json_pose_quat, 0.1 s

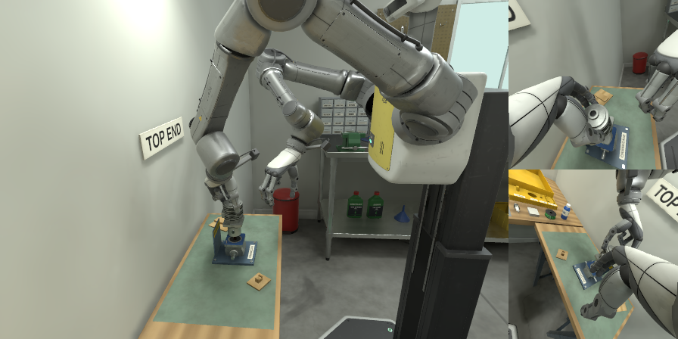R 410 72 165, 0 0 -100, 80 60 0, 69, tips 12 8 134, 25 93 136, 7 94 135, -11 43 71. L 551 138 169, -22 -21 -95, -63 78 -2, 50, tips 13 -16 134, 26 -82 135, 7 -82 135, -11 -47 60. Base. Camera 379 837 522, 14 -93 -33, -99 -14 -3
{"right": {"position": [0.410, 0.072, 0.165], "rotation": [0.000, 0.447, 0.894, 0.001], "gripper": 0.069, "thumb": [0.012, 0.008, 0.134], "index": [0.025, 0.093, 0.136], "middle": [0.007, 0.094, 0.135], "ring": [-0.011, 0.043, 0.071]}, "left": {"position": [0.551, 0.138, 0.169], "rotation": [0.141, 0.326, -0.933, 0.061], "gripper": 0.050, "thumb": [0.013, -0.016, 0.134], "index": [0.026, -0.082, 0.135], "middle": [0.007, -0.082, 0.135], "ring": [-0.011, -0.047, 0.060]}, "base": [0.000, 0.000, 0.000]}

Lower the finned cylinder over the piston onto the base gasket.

{"right": {"position": [0.411, 0.072, 0.165], "middle": [0.007, 0.093, 0.135]}, "left": {"position": [0.551, 0.137, 0.164], "rotation": [0.140, 0.327, -0.933, 0.059], "gripper": 0.035, "thumb": [0.016, -0.053, 0.124], "index": [0.024, -0.064, 0.131], "middle": [0.006, -0.065, 0.130], "ring": [-0.011, -0.046, 0.060]}}
